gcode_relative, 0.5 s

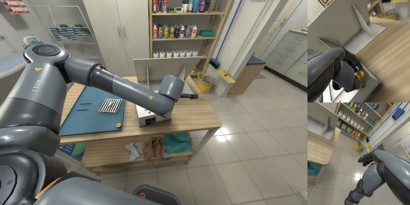R 381 -418 372, 1 0 -100, 100 1 1, 96, tips 17 -13 122, 29 106 123, 6 107 125, -18 107 121. L 512 40 110, 0 -2 -100, -97 -26 1, 29, tips 17 -24 124, 26 -69 125, 6 -69 124, -13 -40 67. Base. Head 15 45. Camera 129 20 512, 68 18 -71, 25 -97 0

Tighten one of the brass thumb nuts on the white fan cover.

T2 G91 G1 X0.3 Y-0.5 Z-2.5 A0.1 B-0.1 C44.6 S20.2
T2 M100 (thumb) -0.2 -1.2 0.1
T2 M100 (index) -0.9 7.9 0.1
T2 M100 (middle) 0.0 7.7 0.0
